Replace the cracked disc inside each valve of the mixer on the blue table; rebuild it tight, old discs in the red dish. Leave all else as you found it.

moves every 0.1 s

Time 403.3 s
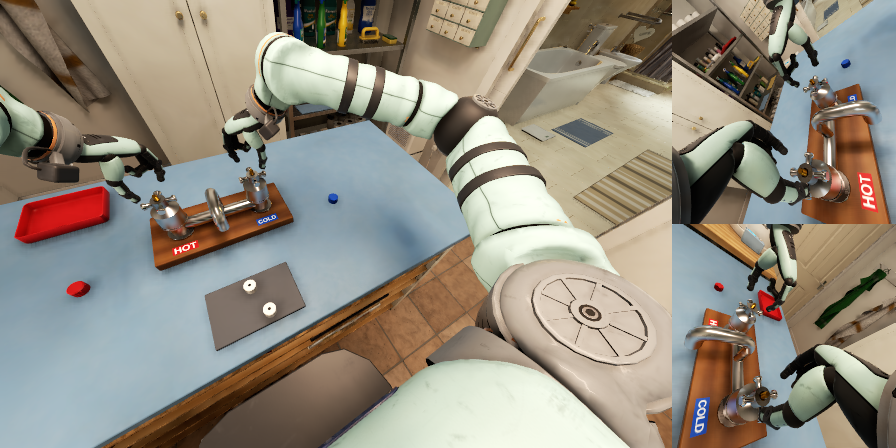C552 R465578345500600500404500527029t513511605i513567605m505537563e560546333 L426578322499600499471499404028t513489605i513433605m505464562e388527234

hold
hold
hold
R500508499t500505500i500495500 L501508499501500499500t500495500i500505500
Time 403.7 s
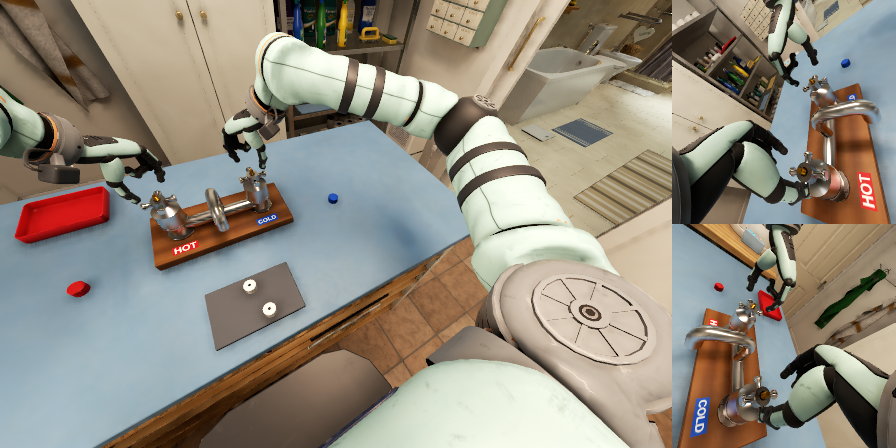C552 R465578345500600500404500527028t513511605i513567605m505537563e560546333 L425579322499600500471499404028t513489605i513433605m505464562e388527234

R500518499500499500500 L501517499
R500519499t500501500i500499500 L500518499t500498500i500501500
R500514499t500505499i500496499m500500499 L500514499t500494499i500505499m500500499
R501507498t500502500i500499500m500500499 L501507498t500499500i500502500m500500501
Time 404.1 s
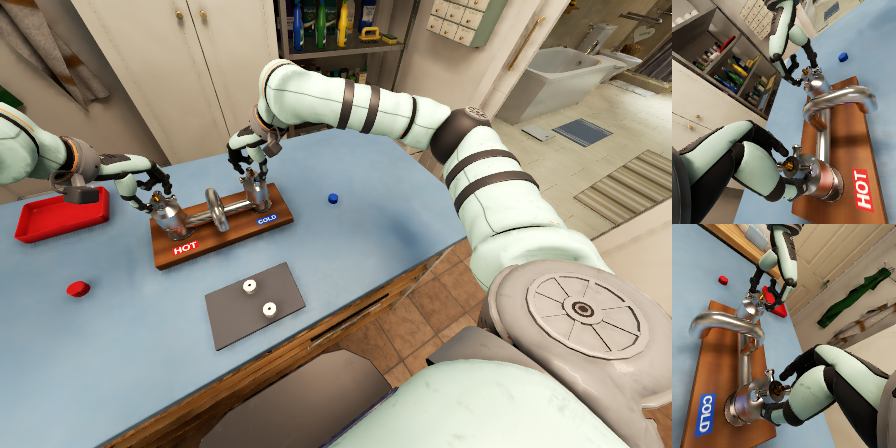C552 R465586345500600500403500526021t513516604i513562605m505537562e560550333 L425586322500600500471500404020t513484604i513438605m505464561e387531234

Rt500503500i500497500 Lt500495499i500506499m500500499
R501499499t500499500i500501500m500500501 Lt499501500i499499500m500500501
Rt500499500m500500501
Rt500502500i500498500 Lt500499500i500501500
Rt500505500i500496500 Lt500496500i500504500
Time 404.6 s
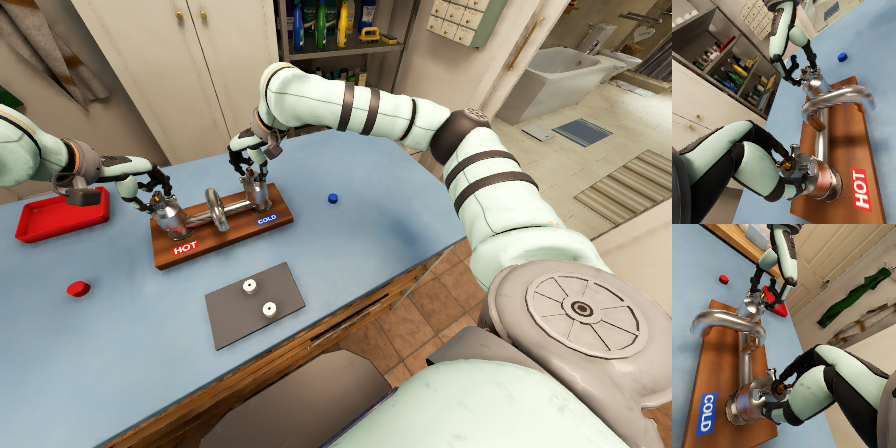C552 R465587345500600500403500526021t513516604i513562605m505537562e560551333 L425587322500600500471500404019t513483604i513438605m505464562e387531234

hold
Rt500505500i500496500 L501499499t500496500i500504500
Rt500504500i500497500 Lt500496500i500504500
Rt500504500i500497500
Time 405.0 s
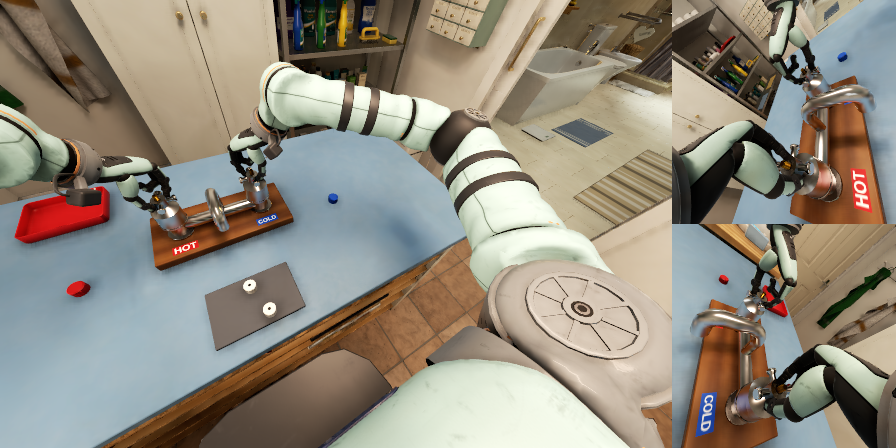C552 R465587345500600500403500526013t513522605i513558605m505537562e560551333 L426587322500600500471500404013t513479604i513443605m505464562e387531234

Rt500499500i500496500 Lt500502500i500504500
Rt500503499i500498499 Lt500497499
Rt501509498i501493498m500500498 Lt500491498i501508498m500500498
Rt501514496i501489497m500500497 Lt500490498m501500497
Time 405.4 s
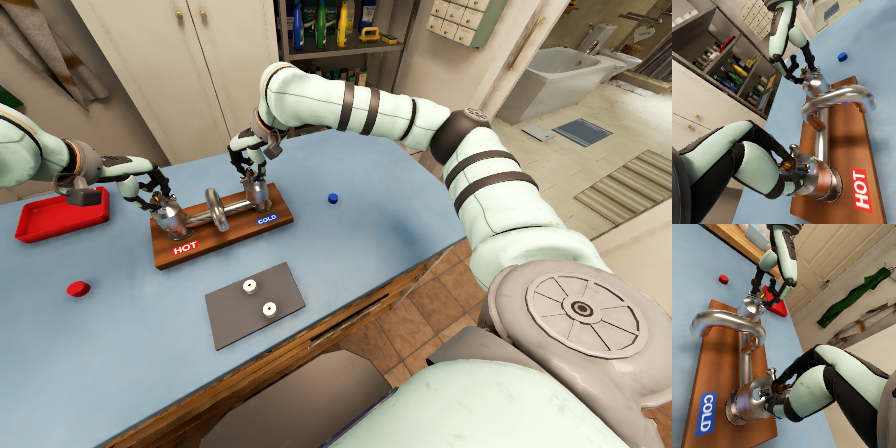C552 R465587345500600500403500526012t513522604i513557605m505537562e560551333 L426587322500600500471500404012t513479604i513444605m505464562e387531234

R501497499 L500497499t500493499i501505499
R501490499t501513496i502489497m500500497 L500491499t501492498i501506498m500500497
R500483499t500508498i501492498m500500497 L501483499i501507498m500500497
R500477498t500504499i501496499 L501477498t501491498i501508498e503487499
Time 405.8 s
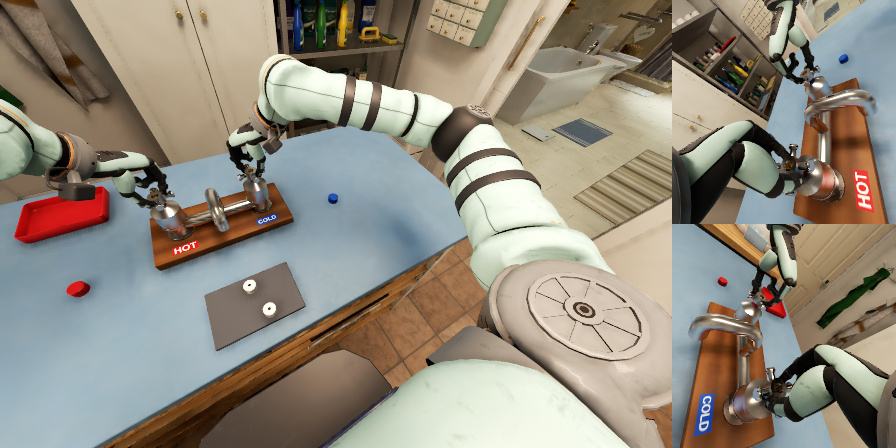C552 R465583345500600500403500526010t513524604i513556605m505537558e560549333 L426583322500600500471500404010t513477604i513445605m505464558e387530234

R502474500t500505499i500495499m500500497 L498475497t500491498m500500497e503487499
R512476508t501507499i501493499 L487476494
R524480518t501509498i501492498m500500498 L473480489t500490498i501510498m500500497
R535489527t501510497i501490497m500500498 L458490484t500489497i501511497
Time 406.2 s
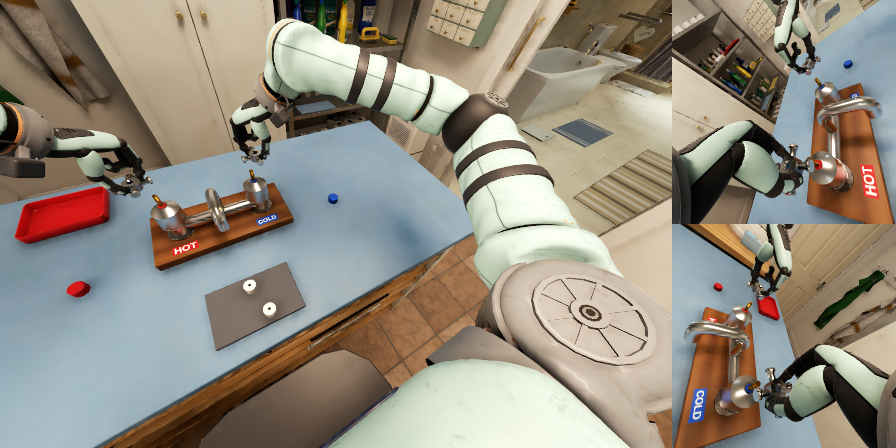C552 R470574349500600500403500526010t513523604i513556605m505537555e564544333 L419574320500600500471500404010t513477604i513444605m505464555e386526229

R542498534t501511497i501489497 L448498481t501488497i502513496m500499498
R545502537t501513497i501488497m500501498 L445502480t501487497
R546504537 L445504480m500499499
R544511535 L447511480t501487496
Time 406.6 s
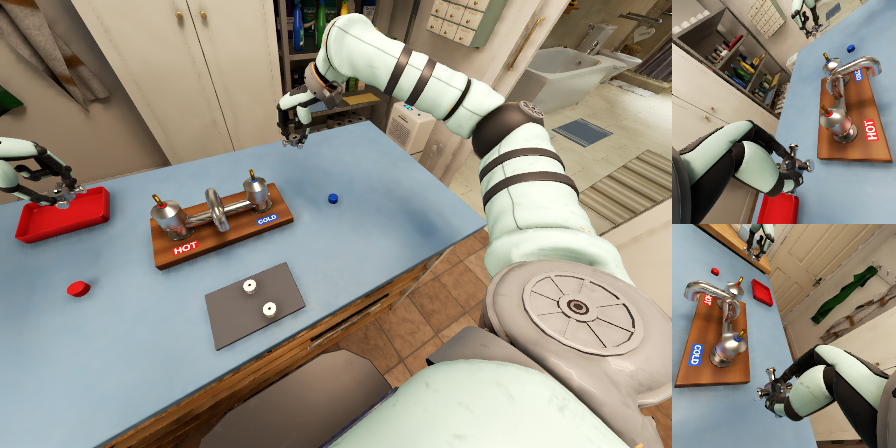C552 R489575365500600500403500526010t513524604i512556605m505537553e577546330 L395575312500600500471501404010t513476604i513445605m505463553e381530217

R540521531500500500500 L452521482
R529536522 L466536487e496516493
R516549513 L480548492
R507554505 L491553496
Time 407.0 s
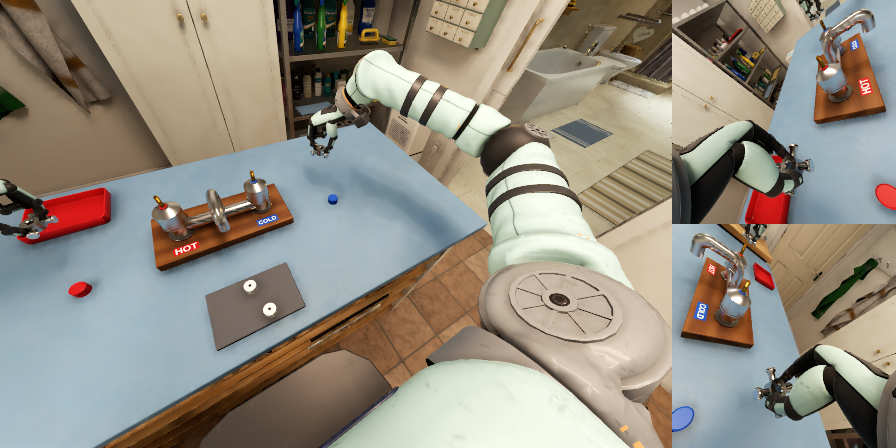C552 R502591376500600499403500526010t513524604i512556605m505538553e583554328 L379591306500600500471500404010t513476604i514445605m505463553e378539212

R502553500 L498554498
R500543498 L501543499
R501531498 L502531499
R501521498 L502521498
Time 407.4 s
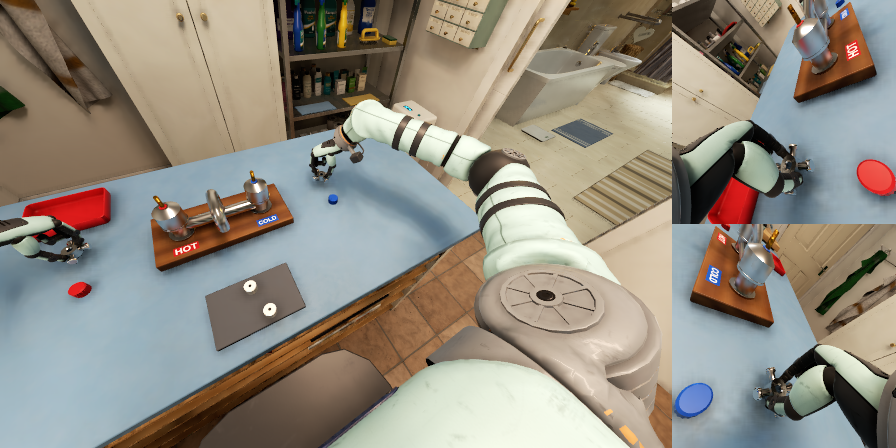C552 R503611376500600499403500526010t513524604i512556605m505538553e583564327 L378611306500600500471500404010t513476604i514445605m505463553e378548214

R500514498 L501514498e500508506
R500507498e497503502 L501507499e501503506
hold
hold
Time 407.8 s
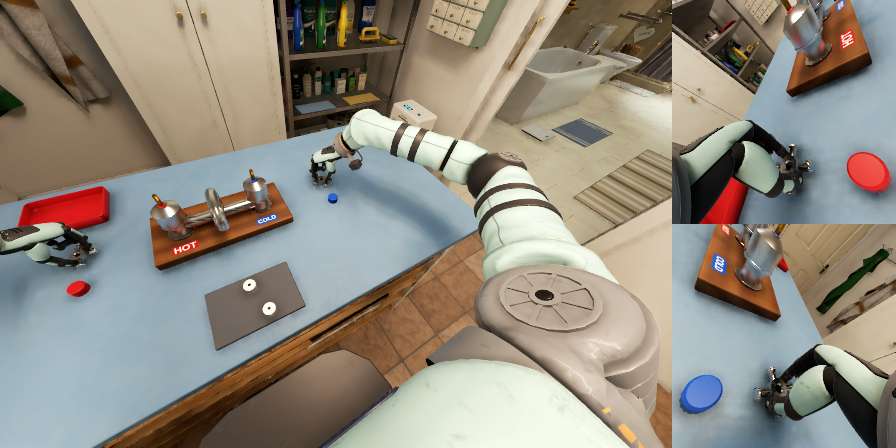C552 R503615376500600500403500526010t513524605i512556605m505538553e582564327 L379615306500600500471500404010t513477604i514445605m505463553e378549215

hold
Rt501509497i502491497 Lt501490497i501509497
Rt500503499i500497499 Lt500497499i500503499
Rt500499500i500501500 L500499499500499500500t500501500i500499500
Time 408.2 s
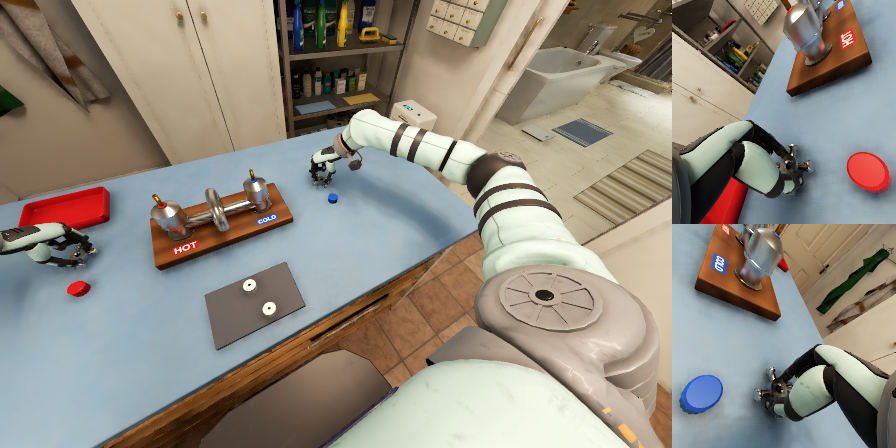C552 R503615376500600500403500526011t512523604i512556605m505538553e582565327 L379615306500600500472500404011t513477604i513445605m505463553e378549215

R500499500500499500500t500499500i500502500 Lt500501500i500499500
Rt500498500i500502500 Lt500502500i500498500
Rt500498500i500502500 Lt500502500i500498500
Rt500494500i500505500m500500501 L501498499500499500500t500506500i500494500m500500501
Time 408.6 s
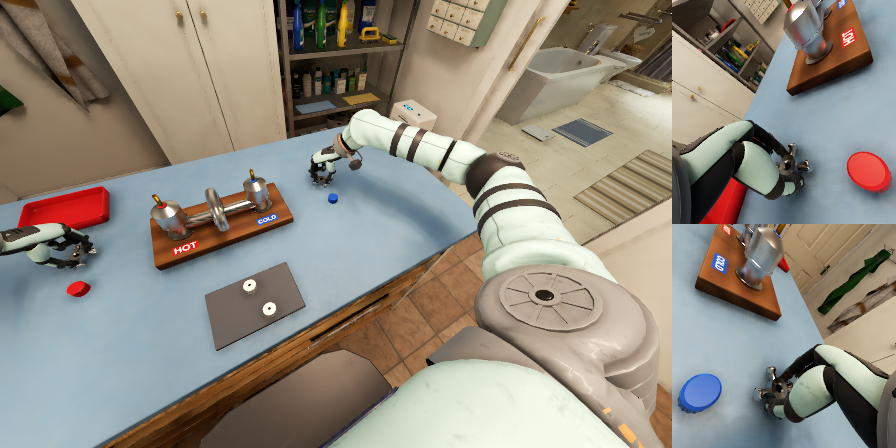C552 R503615376500600499403500525014t512521604i512559605m505538553e582565327 L379615306500600500472500404014t513479604i513442605m505463553e378549214

R501496498t500491500i500507500m500499505 L501496499t500508500i500493500m500501505
R501487498m500500505 L501487499500501500500i500494500m500500505
R501478499500501500500m500500505 L501478499m500500505
R501478499m500500505 L501479499500501500500m500500505
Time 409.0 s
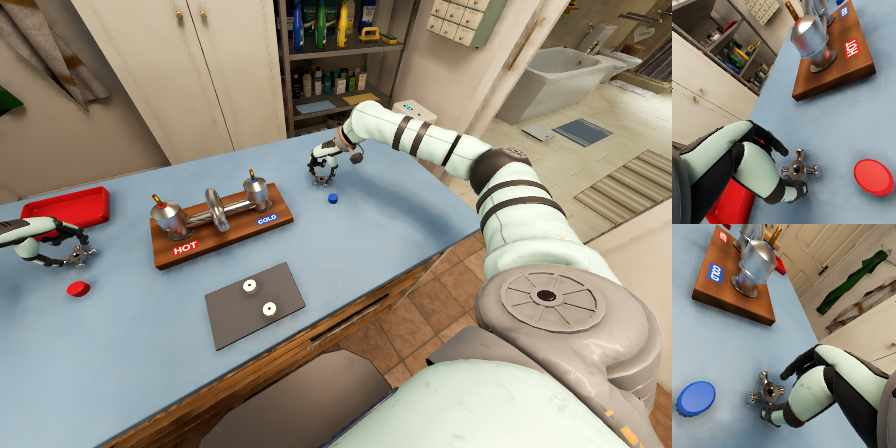C552 R503609376500600500403500526026t512513604i512566605m505537559e583562327 L379609306500600500472500404025t513487604i513435605m505463558e378547214

R501484499 L500484499
R500491499 L500490499m500500503
Rm500500501
Rm500500501
hold
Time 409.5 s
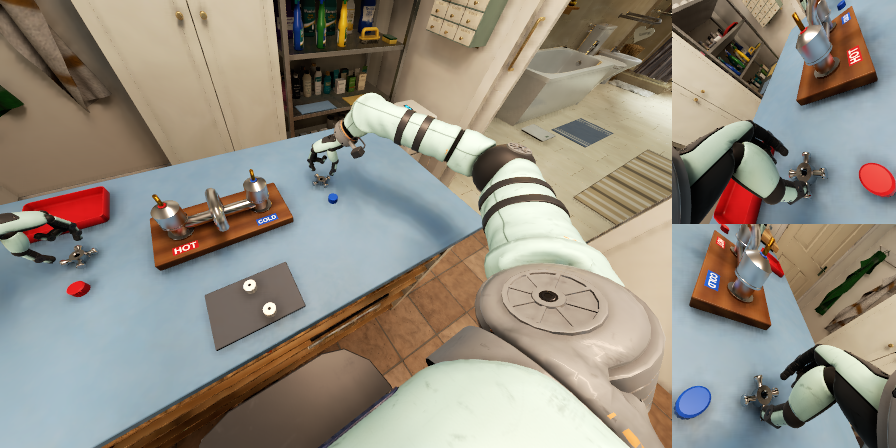C552 R503606376500600499403500526026t512513604i512566605m505537562e583560327 L379606306500600500472500404025t513487604i513435605m505463562e378545213

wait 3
L502498499
R500498499
hold
hold
Li499499500
Lt500502501i500496501m500500504
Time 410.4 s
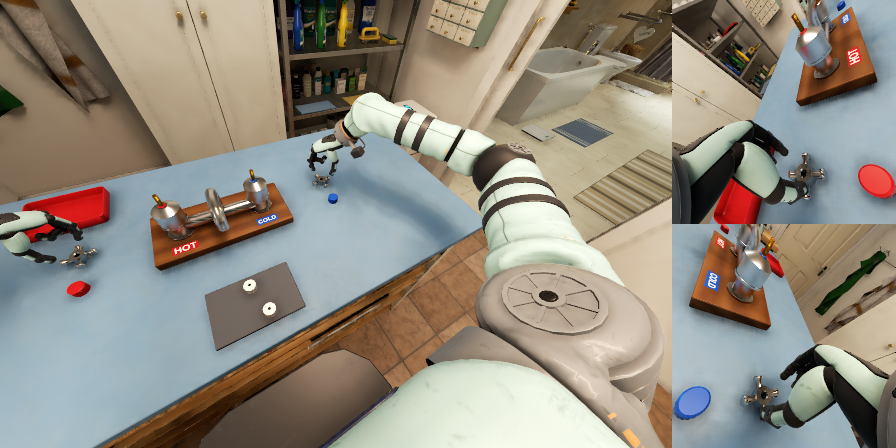C552 R503606376500600499403500526026t512513604i512566605m505537562e583560327 L379606306500600500472500404025t513487604i513435605m505463562e378545213

Lt500509501i502489501m499496519
Lt500517500i504481500m499482535
Lt500520499i505482499m499454538
Lt500516498i505489499m499455524
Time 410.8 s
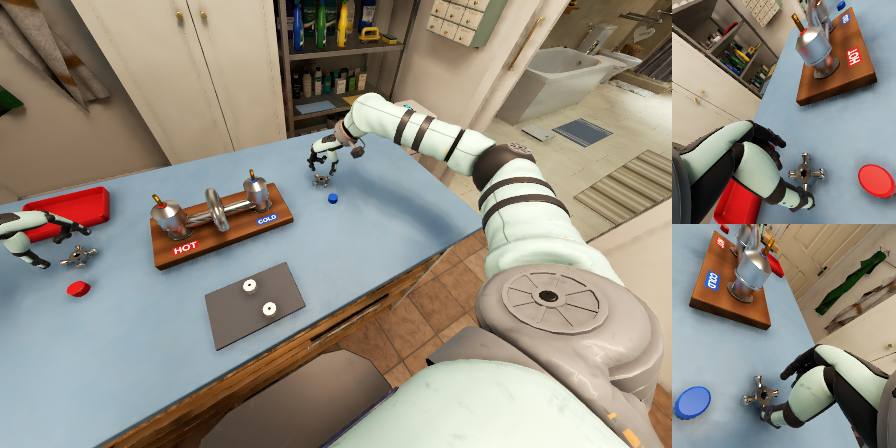C552 R503606376500600499403500526026t512513604i512566605m505537562e583560327 L379606306500600500472500404058t513502605i516417606m504447597e378545213

Li504494499m502465508
Lt500503499m502483500
hold
hold
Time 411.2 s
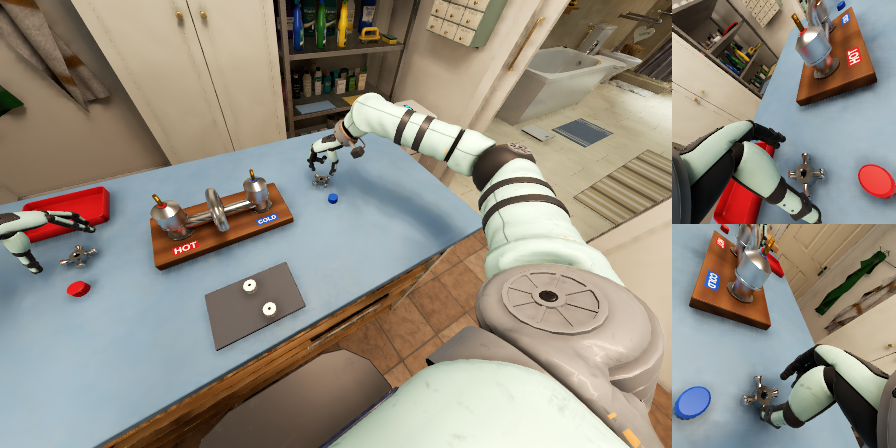C552 R503606376500600499403500526026t512513604i512566605m505537562e583560327 L379606306500600500472500404081t513510603i520413605m506411606e378545213

Rt500498500i501504501m500500503
Rt500491501i503511501m499503518
Rt500483500i505516501m499521536
Rt501480499i505518499m500541538
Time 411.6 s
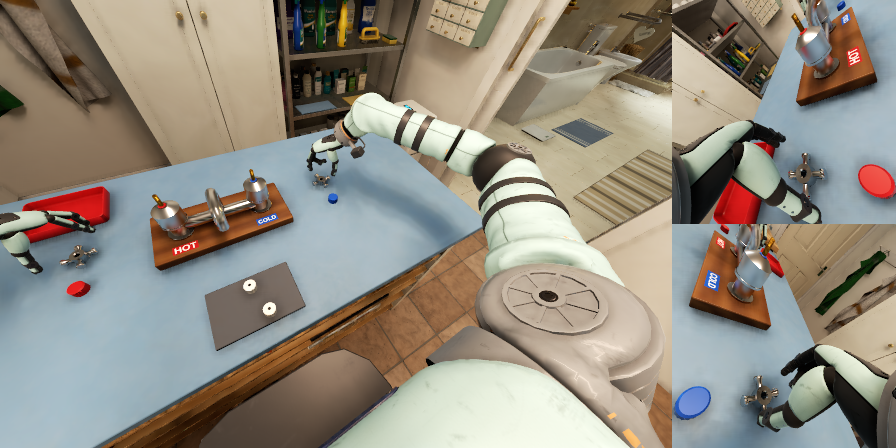C552 R503606376500600499403500526041t512504605i515576606m504540581e583560327 L379606306500600500472500404081t513510603i520413605m506410606e378545213

Rt501485498i505513498m501549524
Rm501532507
Rt500497499m501518500
hold
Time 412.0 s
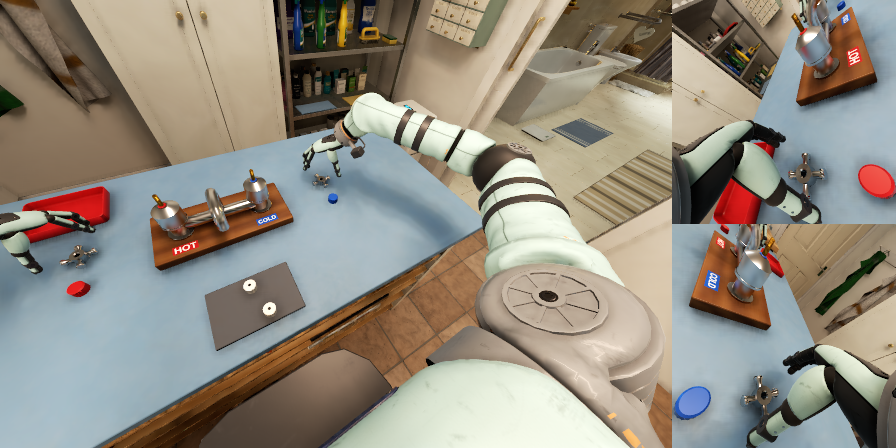C552 R503606376500600499403500526081t513490603i520589604m505586605e583560327 L379606306500600500472500404081t513510603i520413605m506410606e378545213

hold
hold
hold
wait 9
R497489496500504500500t500507501i500498500m500498500 L505490501500501500500t500493502i500502501m500502500
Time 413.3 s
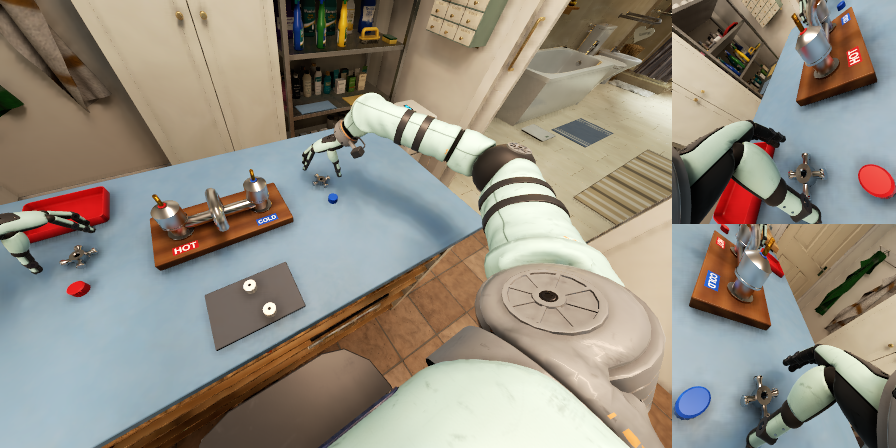C552 R502606376500600499404500527081t513490603i520589604m506590605e583560327 L379606306500600500471500404081t513510603i520413605m506410606e378545213

R491479491500509500500t500508501i500495501m500495500 L512479503t500492502i500505501m500505500
R483468484500515500500i500494501m500495500 L523468507500502500500t500493501
R475460477500522500500i500495500m500495500 L533461510500504500500i500503500m500504500
R470455474500526500500t500503500i500499500m500499500 L538457512500504500500i500502500m500504500e506479514
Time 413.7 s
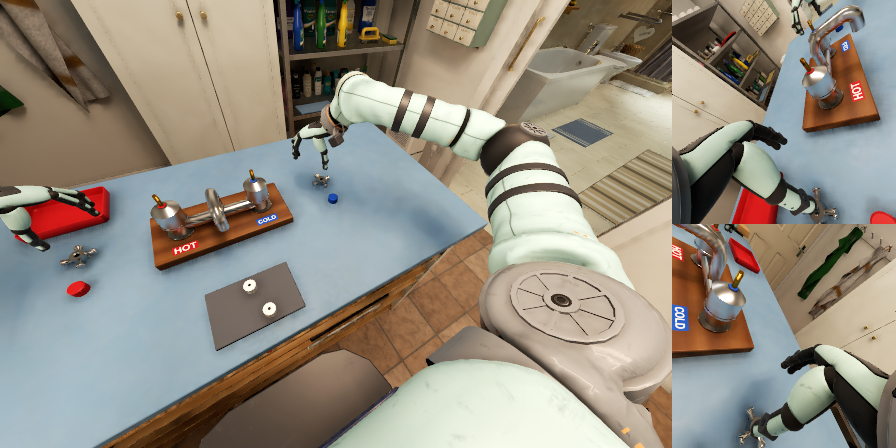C552 R493591368500600500414500552073t513497604i520582605m505584605e582552328 L390591310500600500467500406073t513502605i520418606m506415605e379539215

R466454471500528500500t499500500i500499500m500497500 L540456513500504500500t500498501i500499500m500501500e508477518
R461462467499530500500 L545462515500505500500t500492501i500502500m500503500
R457473463499531501500t500499500 L550471516500505499500t500499500i500499500m499500500
R457485463500528501500 L551484517500505499500t500495500i500502500m500503500
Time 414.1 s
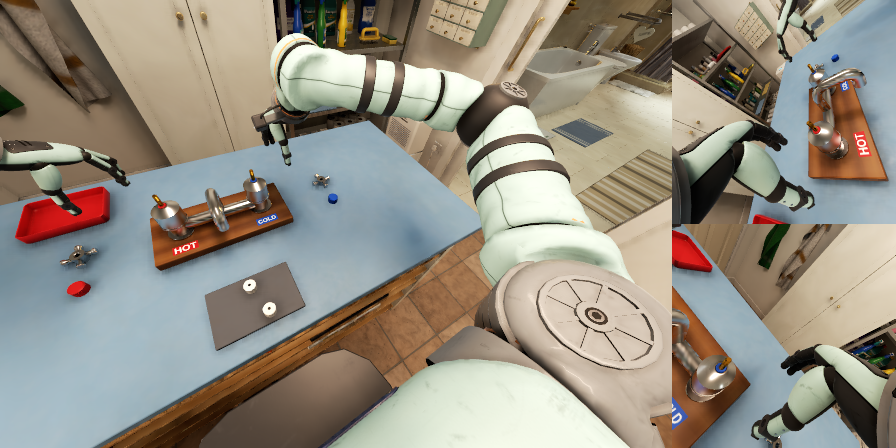C552 R476577354500600499445500584072t512497604i520582605m505582605e567540332 L411577317500600500461500408068t513498605i520418606m505418605e383531224

R461494467500524500500 L549494516501504500500t500492500i500504500m500505500
R473501476500518500500 L538501512501503500500t500504500i500501500m500501500
R485503485500512501500 L525503507t500507499i500499499
R494502492500506501500 L513502502500501500500t500508499
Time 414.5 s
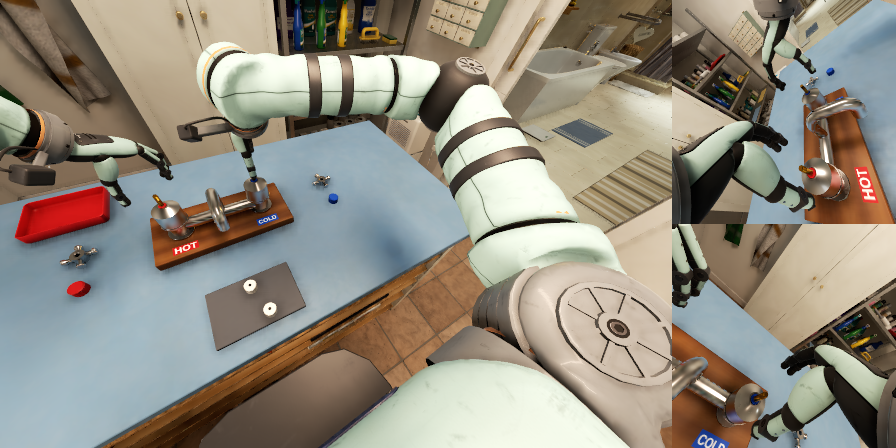C552 R465578345500600500467500594072t513497604i520582605m505582605e549535332 L426578322500600500457500410068t513501605i520420606m505419606e387529233

R499500497500502500500 L504500499500501500500
L501499499i500499500
hold
R501500500t500504500i500498500m500497500 L500501499t500497500i500504500m500502500
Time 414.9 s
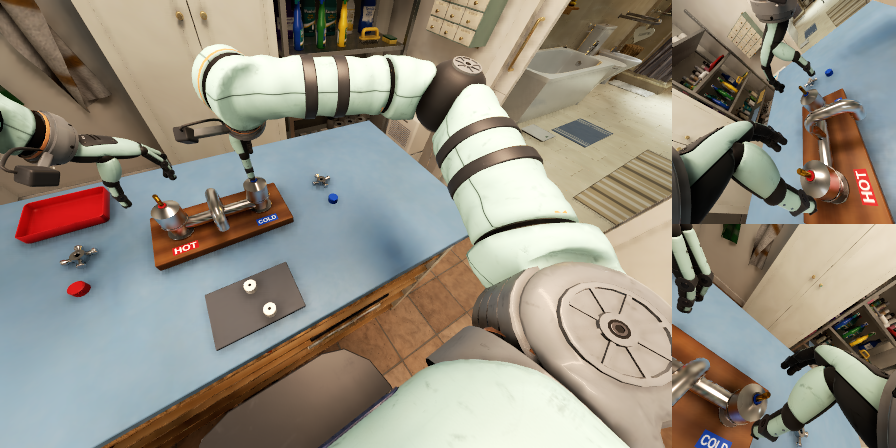C552 R465578345500600500467500595072t513497604i520582605m505582605e547534332 L426578322500600500456500410071t513502605i520419605m505419605e387530234

R501509500t500505500i500495500m500495500 L500509499t500498500i500502500m500501500e500504502
R501519499m500495500 L500519499t500493501i500504501m500503500e500508504
R501528499t500504500i500499500m500498500 L500528500t500497500i500502500m500504500e499515505
R501532499t500501500i500499500m500499500 L500532500t500496500i500503500m500502500e499517505
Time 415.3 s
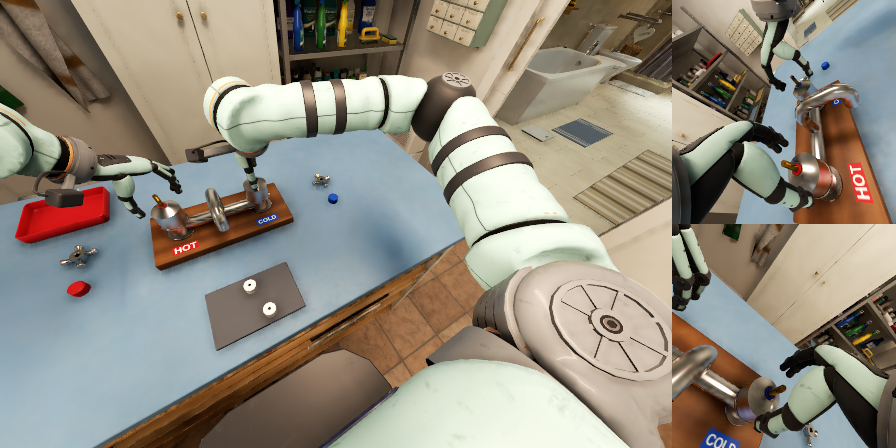C552 R465589345500600500467500595062t513503604i520578605m505577605e547539333 L425589322500600500457500410062t513497605i520423606m505423605e387533235

R501527499 L501527499t500501500i500500499m500501500
R501518499 L501518499t500499500i500501500m500502500
R501508499 L501508498t500501500i501500500m500501500
L501501498i500501500
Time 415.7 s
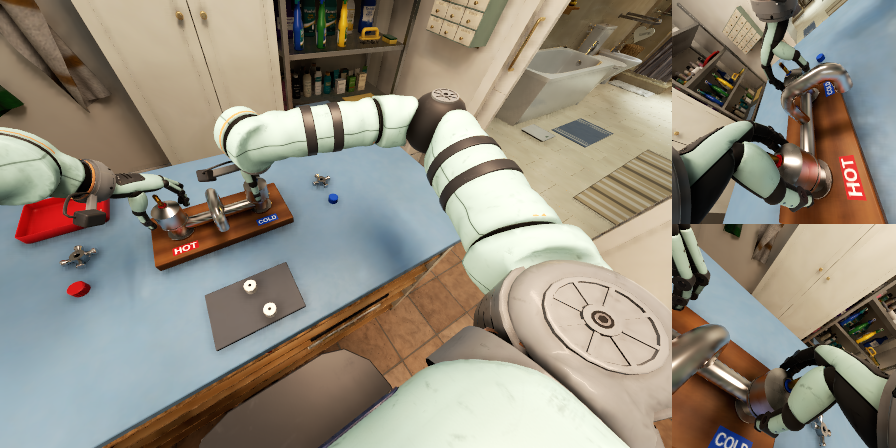C552 R465596345500600500467500595061t513503604i520577605m505577605e547545333 L426596322500600500456500410060t513497605i520424605m505424605e386537235

R501498499 Li500499500
Li500499500
Rt500504500i500497500m500497500 Lt500499500i500503500m500503500
Rt500506500i500495500m500495500 Lt500497500i500505500m500505500
Rt500506500m500495500 Li500505500
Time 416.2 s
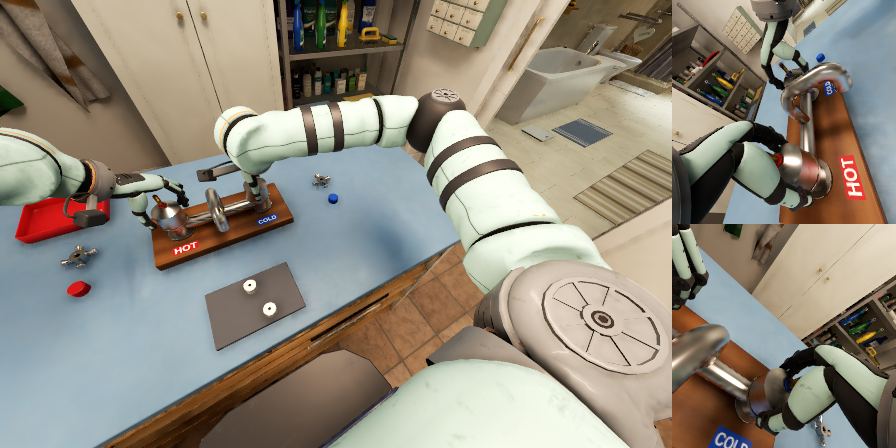C552 R465596345500600500467500595054t513507604i520573605m505573605e547545333 L425596322500600500456500410056t513496605i520427605m505427606e386537235

Rt500505500i500495500m500495500 Lt500497500i500505500m500505500
Rt500505500i500495500m500495500 Lt500497500i500505500m500505500
Rt500505500i500495500m500495500 Lt500497500i500505500m500505500
Rt499500500i500495500m500495500 Lt500497500i500505500m500505500
Rt500502500i500499500m500499500 Lt500497500i500502500m500505500
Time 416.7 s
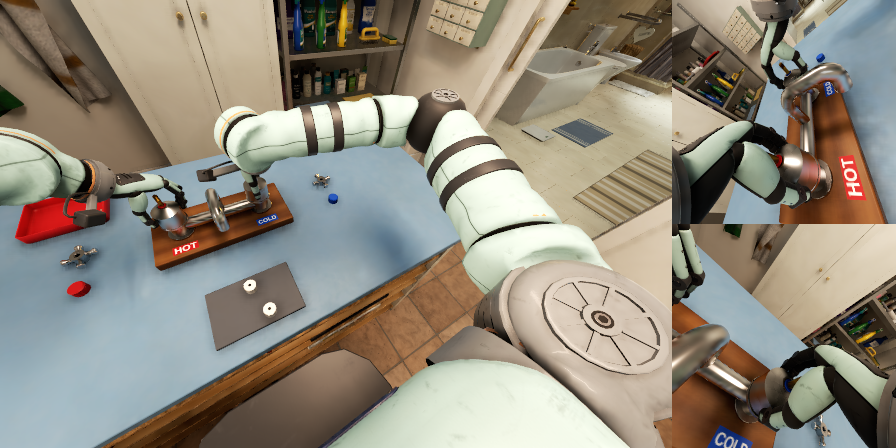C552 R465596345500600500467500595046t513509604i520569605m505568605e547545333 L425596322500600500456500410047t513493605i520433605m505433606e386537235

Rt500509500i500497500m500497500 Lt500500499i500501500m500501500
Rt501516499i500495500m500496499 Lt500494500i499503500m500503499
Rt501517498i500494499m500494498 Lt500488499i499506499m500505498
Rt501517497i499492499m500492498 Lt500485499i499507499m500507498
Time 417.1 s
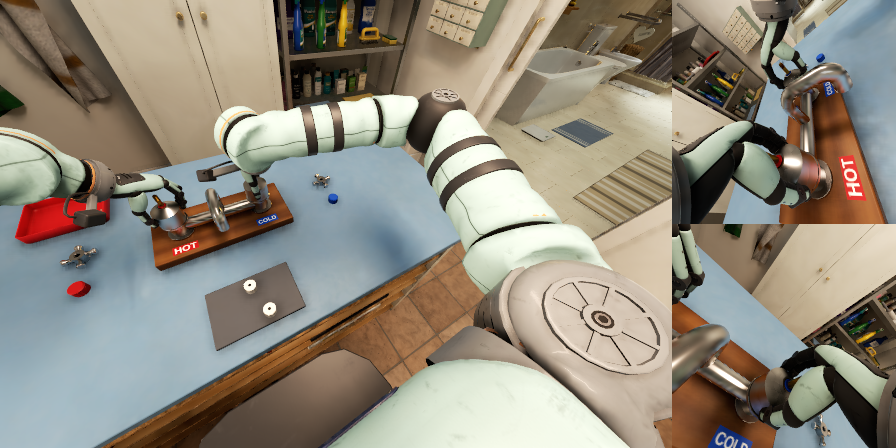C552 R465596345500600500467500595044t513511605i520568606m505568605e547545333 L425596322500600500456500410045t513491605i520434605m505434605e386537236

R501497499 L501497499m500507498
R501486499 L501486499t501484498i500509499m500509498
R501472499 L500472499
R501456499 L501456499
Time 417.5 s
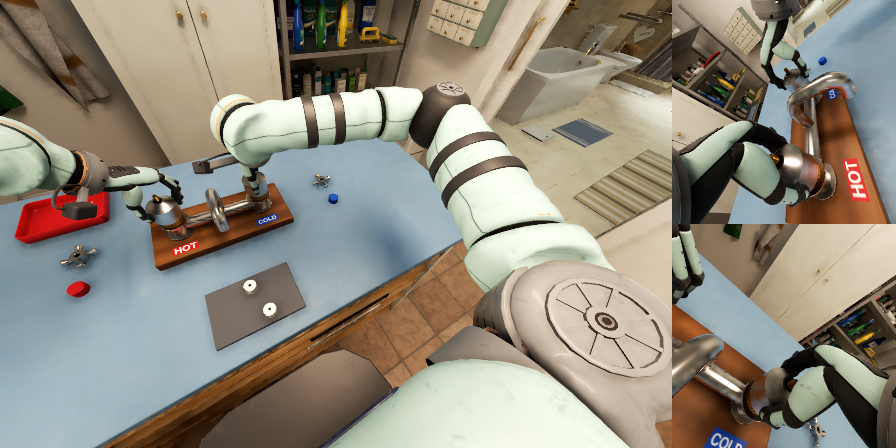C552 R465590345500600500467500595044t513511604i520568605m505568605e548541333 L425590322500600500456500410044t513491605i521434605m505434605e387535234

R504446499 L499446496
R523457501 L487457481
R543477504 L474476466
R554496506 L467495458e485499456
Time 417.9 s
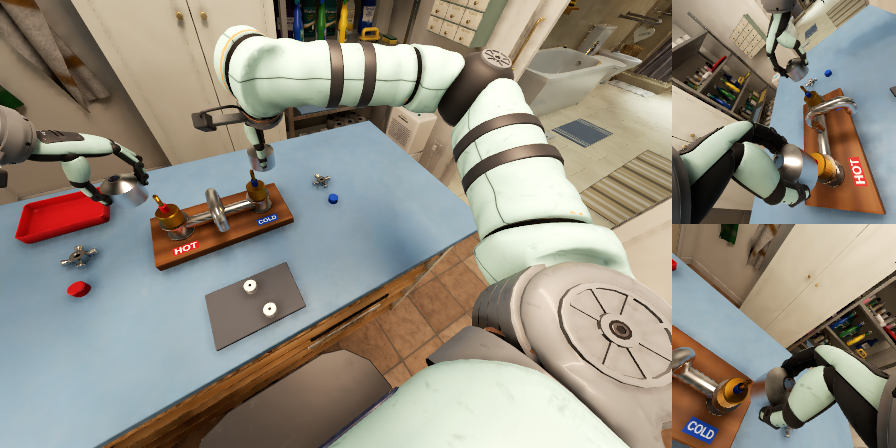C552 R474573346500600500467500595044t513511604i520568605m505568605e558531332 L419573315500600500457501410044t513491605i521435605m505434605e384528225

R556512507 L465512456e486505454
R546531506 L471531463e489513465
R532548505 L480548474
R516556503 L490556487
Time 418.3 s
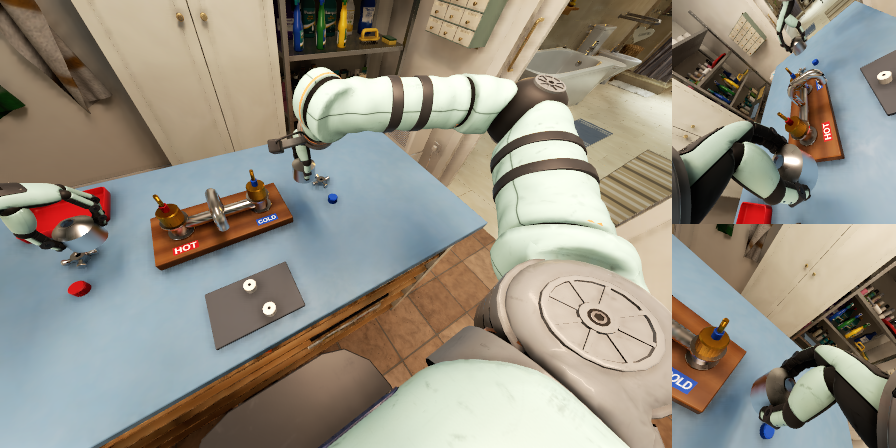C552 R494586349499600500467500594044t513512604i520568605m505568605e577538330 L406586300500600501457501410044t513491605i521435605m505434605e378533209

R505557501 L497557496
R501547499 L500548499
R501535498 L501536499
R501524498 L501524498
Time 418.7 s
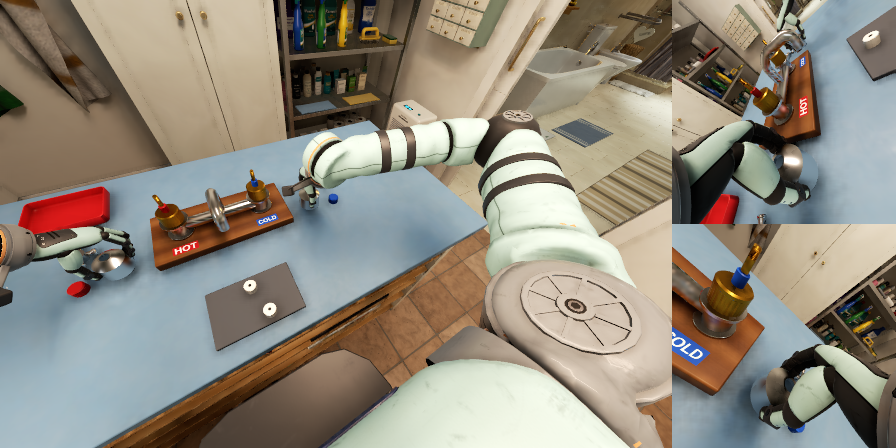C552 R495608349500600500467500595044t513512604i520568605m505568605e577550330 L406608299500600500456500410044t513491605i521435605m505435605e378542210

R501516498 L501516498
R501508498 L501508498e501501506
L501501499e501498505
Le500501502
